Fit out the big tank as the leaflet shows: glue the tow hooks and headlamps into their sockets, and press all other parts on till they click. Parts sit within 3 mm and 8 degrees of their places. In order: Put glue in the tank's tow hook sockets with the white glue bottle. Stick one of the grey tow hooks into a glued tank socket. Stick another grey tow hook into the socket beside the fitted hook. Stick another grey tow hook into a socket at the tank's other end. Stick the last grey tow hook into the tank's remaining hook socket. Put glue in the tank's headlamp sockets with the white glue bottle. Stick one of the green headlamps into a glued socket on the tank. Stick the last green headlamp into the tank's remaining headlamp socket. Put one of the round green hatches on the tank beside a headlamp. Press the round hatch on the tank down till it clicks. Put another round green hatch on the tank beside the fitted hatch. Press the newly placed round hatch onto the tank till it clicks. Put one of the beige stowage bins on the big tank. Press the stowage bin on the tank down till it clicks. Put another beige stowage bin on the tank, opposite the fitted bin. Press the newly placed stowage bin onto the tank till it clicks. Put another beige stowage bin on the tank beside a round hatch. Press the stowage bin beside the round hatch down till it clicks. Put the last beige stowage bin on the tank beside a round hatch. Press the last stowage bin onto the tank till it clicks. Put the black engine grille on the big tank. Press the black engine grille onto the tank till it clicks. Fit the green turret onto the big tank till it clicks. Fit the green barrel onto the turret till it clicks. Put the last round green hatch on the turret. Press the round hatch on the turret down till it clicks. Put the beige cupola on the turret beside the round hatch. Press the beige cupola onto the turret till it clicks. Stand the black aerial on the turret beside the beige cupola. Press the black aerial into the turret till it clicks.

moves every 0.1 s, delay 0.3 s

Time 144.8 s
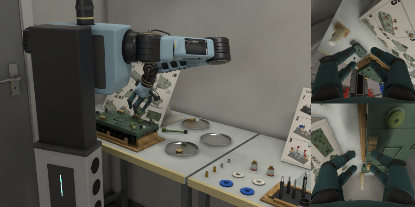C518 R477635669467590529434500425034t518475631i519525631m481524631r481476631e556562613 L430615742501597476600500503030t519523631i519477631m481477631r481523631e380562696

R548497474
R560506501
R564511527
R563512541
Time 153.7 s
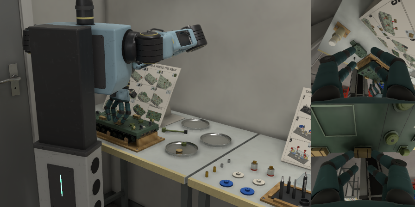C518 R456638639480595476575499434032t518475631i519524631m481517630r481481630e535554640 L430615742501597476600500503030t519523631i519477631m481477631r481523631e380562696

R502500499t500507498i500489497m500494498r500506498
R501501499i500488497m500493498r500507499
R499502498t500507499r500506499
R499503498m500498499r500503499
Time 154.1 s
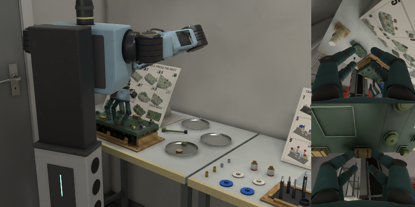C518 R457638639479595477575500434032t518475631i519524631m481517630r481480630e536554640 L430615742501597476600500503030t519523631i519477631m481477631r481523631e380562696

R499503498t500505499i500491498m500501500r500499500
Rt500504499i500493498m500504501r500496501
R500502499t500503499i500494498m500505501r500495501
Ri500495499m500505502r500495502
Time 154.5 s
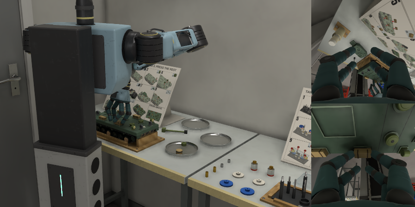C518 R456639639479595477575501434031t518475631i519523631m481512629r481486629e536554640 L430615742501597476600500503030t519523631i519477631m481477631r481523631e380562696

Rt500503500i500496499m500504501r500496501
Rt500505499i500493498m500499500r500501500
Rt500506499i500491498m500496499r500504499
Rm500496499r500504499
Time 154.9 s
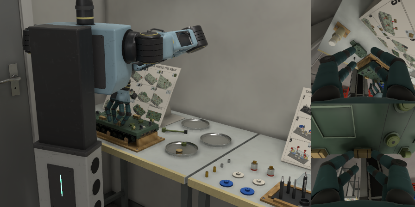C518 R456640639479595477575501434032t518475631i519523631m481517630r481481630e536555640 L430615742501597476600500503030t519523631i519477631m481477631r481523631e380562696

Rt500503500i500495499m500499500r500501500
R500501499t500499500i500501500m500503501r500497501
Rt500497500i500502500m500505501r500495501
R500500499t500496500i500504500m500507501r500493501
R500497499t500492500i500509500m500514501r500488501
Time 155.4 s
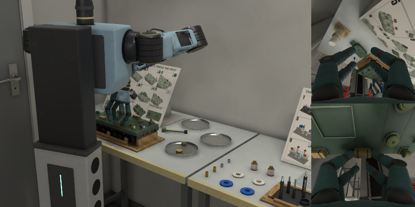C518 R456640639479595477575501434032t518475631i519523631m481514630r481484630e536555640 L430615742501597476600500503030t519523631i519477631m481477631r481523631e380562696

R500493499t500495500i500507500m500513501r500489501
R499490499
R496488501m500505500r500495500
R490490505
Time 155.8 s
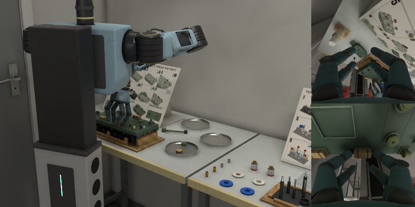C518 R456639639479595477575501434044t518469631i519529631m481524631r481475631e536555640 L430615742501597476600500503030t519523631i519477631m481477631r481523631e380562696

R483494511499500500500
R481499512m500501500
R485502509
R492506505
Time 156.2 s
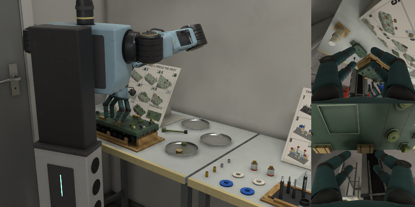C518 R454636641479595477575501434048t518468631i519532631m481531631r481468631e535553640 L430615742501597476600500503030t519523631i519477631m481477631r481523631e380562696

R498508501
R500510499
R501511499
R501512499
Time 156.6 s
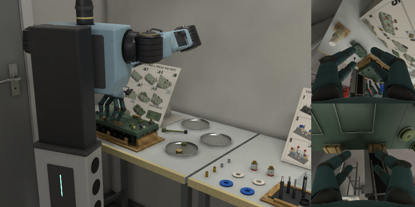C518 R450637644480595476575500434048t518468631i519532631m481532631r481468631e530555644 L430615742501597476600500503030t519523631i519477631m481477631r481523631e380562696

hold
R501505499i500500503
R501497499
R501493499
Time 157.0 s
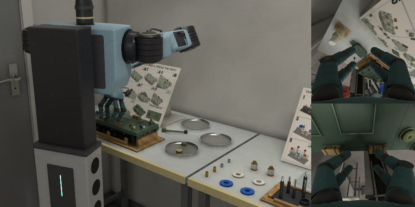C518 R450638644481595476575498433048t518468631i519532629m481532631r481468631e529555644 L430615741501597476600500503030t519523631i519477631m481477631r481523631e380562696

R501493499i500500503
Ri500500501
Ri500500499
hold
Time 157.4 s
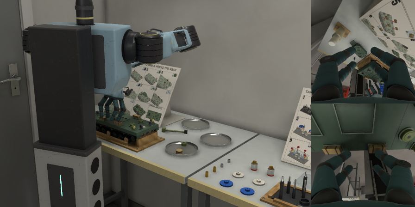C518 R450637644480595476575499434048t518468631i519532632m481532631r481468631e529555644 L430615742501597476600500503030t519523631i519477631m481477631r481523631e380562696

hold
R500489499
R500477499
R500465499
